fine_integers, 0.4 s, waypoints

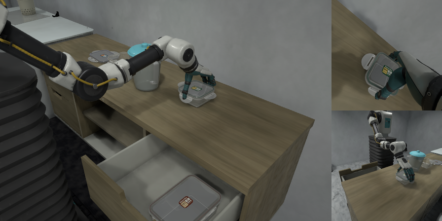R 649 -284 875, 4 0 -100, 100 2 4, 96, tips 15 -19 119, 21 115 119, 4 115 120, -13 114 118, -28 106 101. Camera -76 -858 1379, 59 60 -54, 71 -70 0
64904,-28417,87498,21840,22174,350,9600,1486,-1921,11921,2070,11480,11902,399,11548,11979,-1258,11416,11776,-2817,10620,10106

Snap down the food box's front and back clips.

64613,-28344,85377,21945,22264,218,9600,1474,-1074,12220,2064,10958,12081,368,11314,12155,-1262,11275,11838,-2820,10623,10122
